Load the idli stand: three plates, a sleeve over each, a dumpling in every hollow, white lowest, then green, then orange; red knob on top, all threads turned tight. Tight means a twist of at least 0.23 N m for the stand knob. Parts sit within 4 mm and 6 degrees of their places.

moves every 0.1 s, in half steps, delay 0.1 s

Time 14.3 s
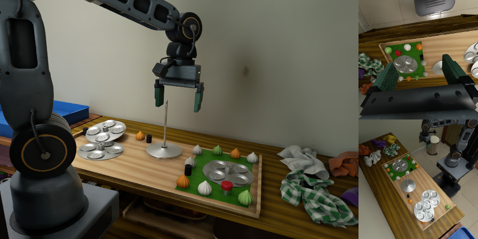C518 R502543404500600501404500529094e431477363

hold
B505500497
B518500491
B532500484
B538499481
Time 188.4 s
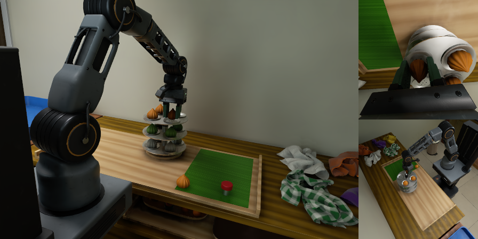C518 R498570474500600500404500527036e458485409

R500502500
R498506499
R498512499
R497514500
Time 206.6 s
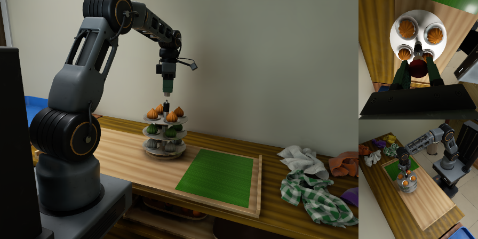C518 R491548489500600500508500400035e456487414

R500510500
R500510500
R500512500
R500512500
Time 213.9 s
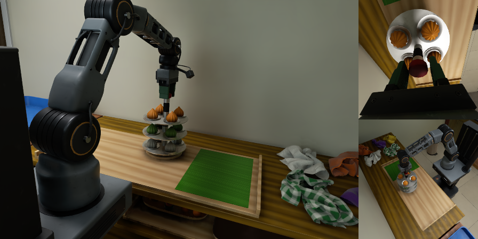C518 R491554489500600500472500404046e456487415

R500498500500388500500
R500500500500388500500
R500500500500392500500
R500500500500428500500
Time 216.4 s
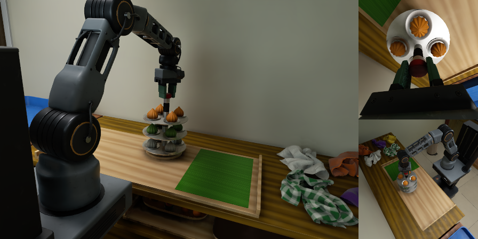C518 R491554489499600500417499445034e456487415

R502500501501614498500
R502500501501612498500
R502500501500612497500
R502500501500612497500
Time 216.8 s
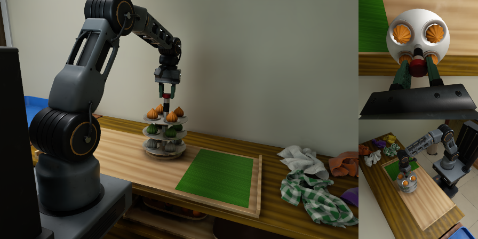C518 R491554489499600500403499524034e456488415

R502500501500612497500
R503500500500612497500
R501500498500612497500
R501500498500614497500
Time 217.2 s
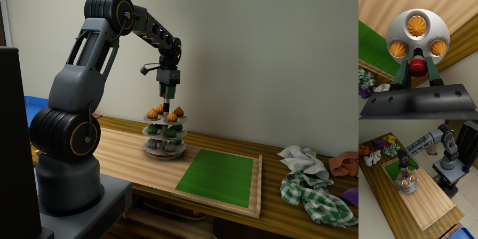C518 R491554489499600501451499587034e456487414

R501500498498614496500
R501500498498612499500
R501500498498612499500
R501500498498612499500
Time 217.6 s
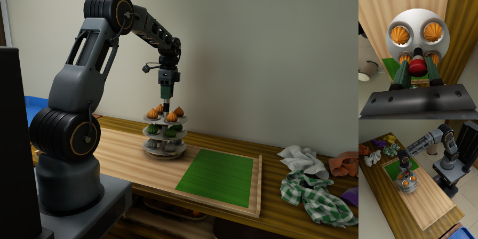C518 R491554489500600501541499591034e456487414

R501500498498612499500
R501500498500614500500
R501500498500614500500
R501500498500612500500
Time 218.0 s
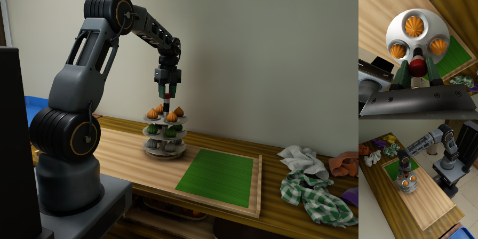C518 R491554489500600500595500532034e456487414

R501500498500608500500
R501500498500570500500
R501500498500528500500
R501500498500506500500
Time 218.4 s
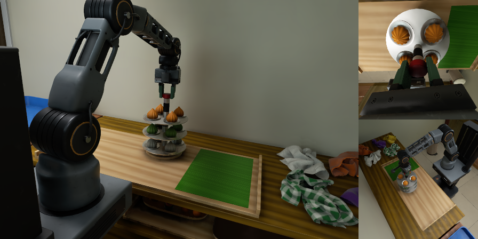C518 R491554489500600500598500481034e456487414

hold
hold
R501500498500498500512
hold
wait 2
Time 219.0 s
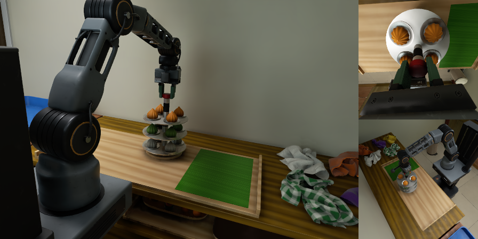C518 R491554489500600500598500480034e456487414

R500500500
hold
hold
hold
R500500500500496500500
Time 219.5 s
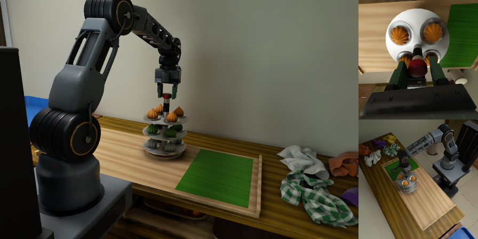C518 R491554489500600500598500480046e456487414

R500500500500460500500
R500500500500416500500
R500500500500392500500
R500500500497388500500
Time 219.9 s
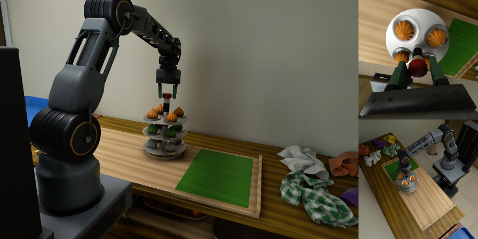C518 R491554489500600500598500520046e456487414

R500500500497388500500
R500500500500386500500
R500500500500388500500
R500500500499388502500
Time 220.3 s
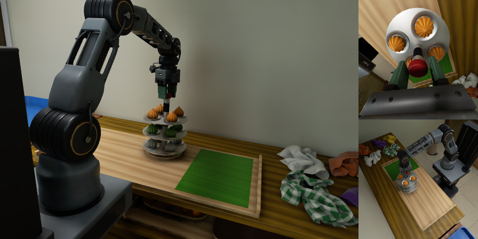C518 R491554489500600500552500586046e456487414

R500500500499388502500
R500500500500388500500
R500500500500388500500
R500500500499386502500
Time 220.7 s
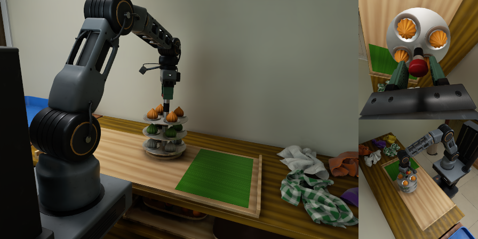C518 R491554489500600500463500593046e456487414

R500500500499388502500
R500500500500390500500
R500500500500388500500
R500500500500386500500
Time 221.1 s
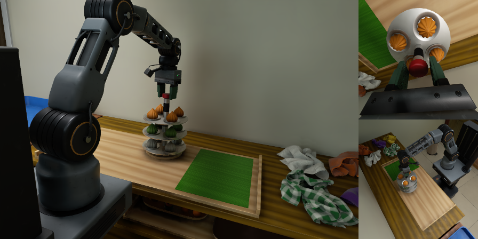C518 R491554489500600500411500546046e456487414

R500500500500386500500
R500500500500388500500
R500498500498388499500
R500500500498388499500
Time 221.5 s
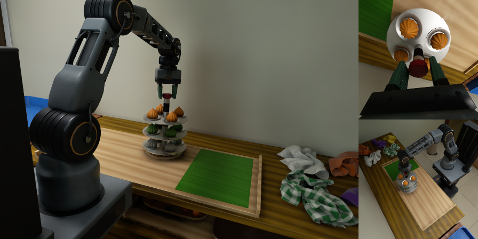C518 R491554489500600501406500466046e456487414

R500500500499388502500
R500500500499386502500
R500500500500388500500
R500500500500390500500
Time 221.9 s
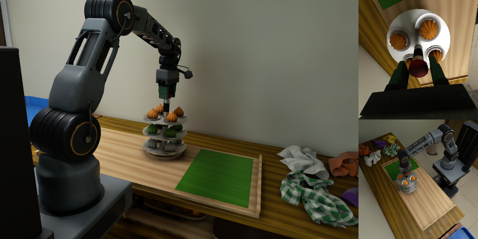C518 R491554489500600500461500408046e456487415

R500500500500386500500
R500500500500386500500
R500500500500388500500
R500500500500392500500
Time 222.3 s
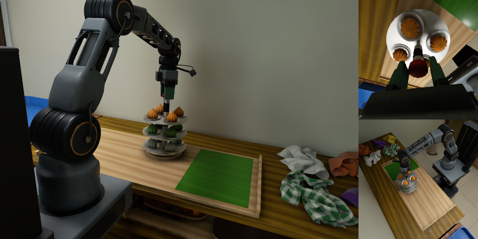C518 R491554489500600500541500409046e456487414

R500500500500428500500
R501500498500472500500
hold
hold
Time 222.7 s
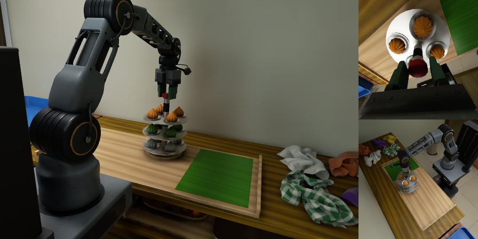C518 R491555489500600500575500434046e456487414

R500500500500500500460
R500500500500500500460
R500500500500500500460
hold
R500498500498500499462
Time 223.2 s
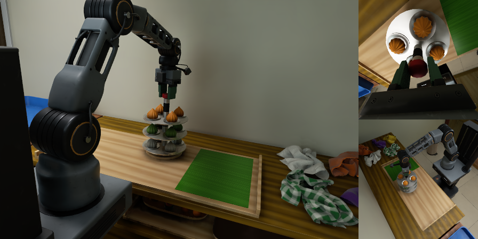C518 R491555489500600500575500434037e456487414

hold
R500498500500506500500
R500500500500542500500
R500500500500584500500
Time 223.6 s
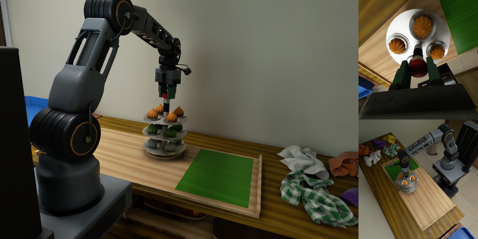C518 R491555489500600500572500430036e456487414

R500500500500608500500
R500500500500612500500
R500500500500612500500
R500500500500612500500
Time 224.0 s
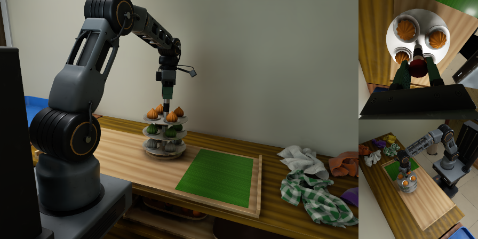C518 R491555489500600500503500400035e456487414

R501500498500612500500
R501500498501612498500
R500500500501614498500
R500500500501612498500
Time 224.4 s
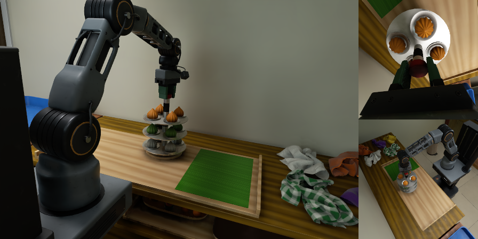C518 R491555489499600500429500429035e456487414

R500500500501612498500
R500500500501614498500
R500500500500614497500
R501500498500612497500
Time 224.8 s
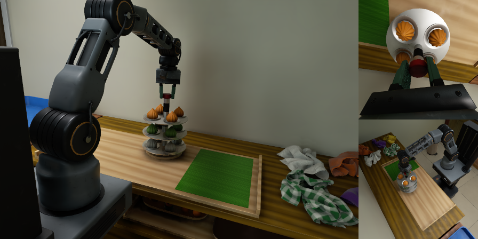C518 R491555489499600500401499515035e456487415

R501500498500612497500
R501500498500614497500
R501500498500614497500
R500500500500614497500
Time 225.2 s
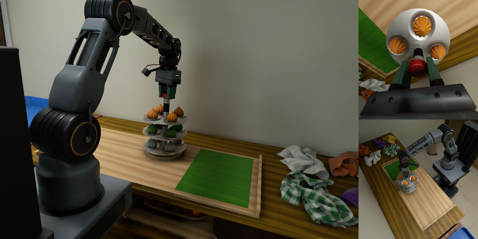C518 R491555489499600501435499576035e456487414

R500500500500612497500
R500500500500614497500
R501500498498612499500
R501500498498612499500
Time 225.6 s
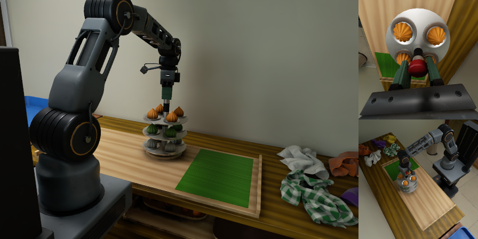C518 R491555489500600501512499599035e456487414

R501500498498614499500
R501500498498614499500
R500500500498612499500
R500500500498612499500
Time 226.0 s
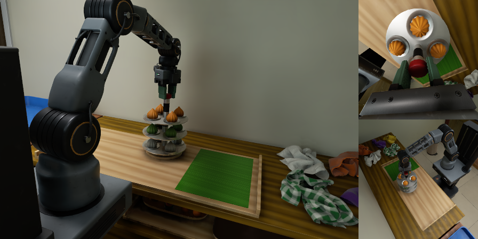C518 R491555489500600501581500559035e456487414

R500500500498612499500
R500500500500608500500
R501500498500570500500
R501500498500528500500
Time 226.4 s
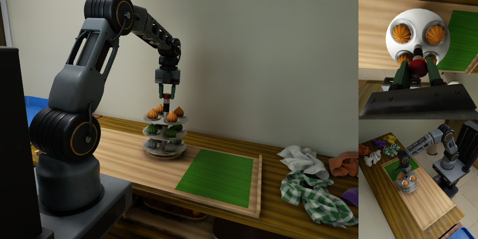C518 R491555489500600500599500485035e456487414

hold
hold
R500500500500500500510
hold
hold
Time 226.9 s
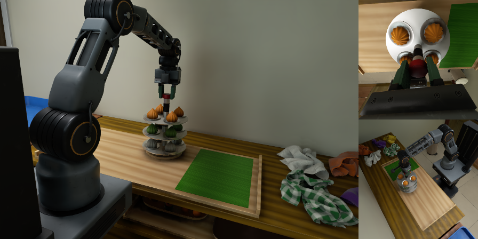C518 R491555489500600500598500479035e456487414

hold
hold
hold
R500500500500494500500
R500500500500458500500
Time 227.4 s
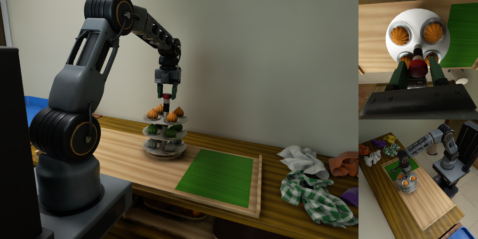C518 R491555489500600500598500480045e456487414

R500500500498416499500
R500500500498394499500
R500500500499388502500
R501500498499388502500
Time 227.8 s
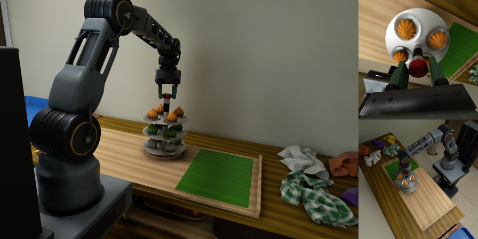C518 R491555489501600500596500529045e456487415

R501500498500388500500
R500498500500388500500
R500498500499388502500
R502500501499388502500
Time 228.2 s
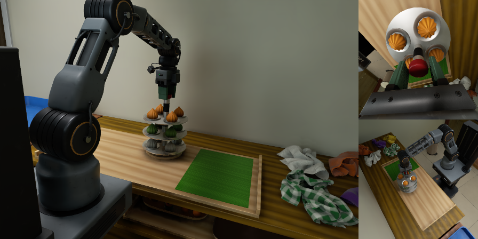C518 R491555489500600500534500594045e456487414

R500502500500388500500
R500500500500388500500
R500498500500388500500
R500500500499386502500
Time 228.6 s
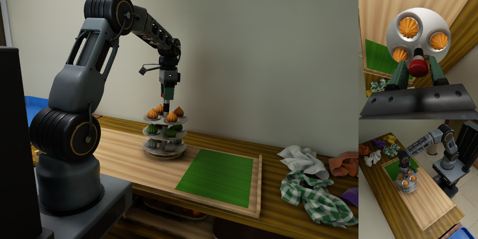C518 R491555489500600500464500593045e456487414

R500500500499388502500
R500500500500388500500
R500500500500388500500
R500500500500386500500
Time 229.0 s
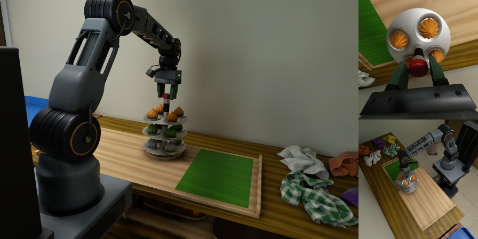C518 R491555489500600500407500537045e456487414

R500500500500386500500
R500500500498388499500
R500500500498388499500
R500500500499388502500
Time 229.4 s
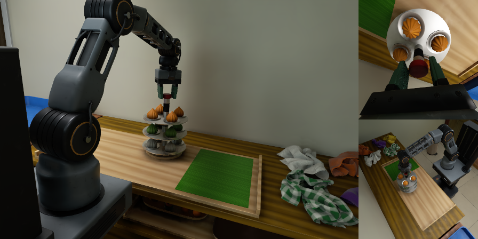C518 R491555489500600500410500456045e456487414

R500500500499388502500
R500500500500390500500
R500500500500388500500
R500500500500386500500
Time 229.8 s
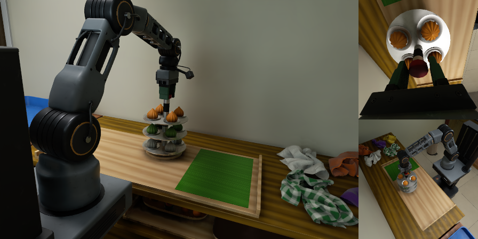C518 R491555489500600500470500405045e456487415

R500500500500388500500
R500500500500388500500
R500500500499392502500
R500500500500430500500
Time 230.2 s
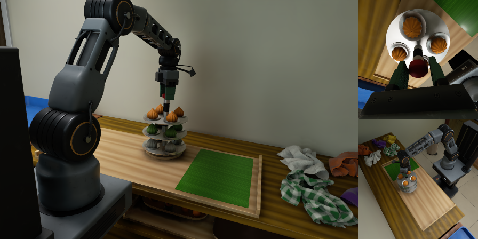C518 R491555489500600500550500414045e456487414

R500500500500472500500
hold
hold
R500500500500502500460
